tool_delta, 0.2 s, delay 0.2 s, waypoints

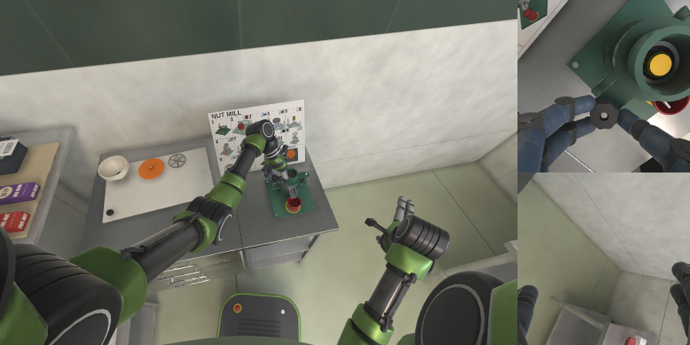R 414 671 257, 42 62 66, 34 -78 52, 126, tips 0 -75 146, 12 74 147, -12 74 147. L 64 785 486, 2 100 0, 80 -1 -60, 18, tips 0 20 144, 12 -16 146, -12 -14 145. Base. Camera 918, 0 84 55, 100 0 0

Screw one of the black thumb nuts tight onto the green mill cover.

R500500500t500500500i500500500m500500500 L499501499499500453505t500503500i500498500m500498500 B500500500
